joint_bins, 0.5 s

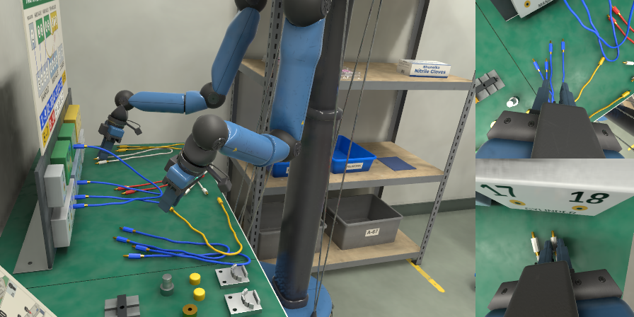R joints 11 12 78 12 -69 -29, 593 -273 18, 40 12 -91, 28 -96 0, 12. L joints 35 -2 118 28 -107 -66, 424 335 145, 34 -31 -89, -67 -74 0, 24. Torso joints 737. Base. Camera 528 1146 613, -29 -87 -39, -96 28 7

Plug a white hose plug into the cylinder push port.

128 126 143 126 116 132 0 128 128 128 128 128 128 66 128 128 128 128
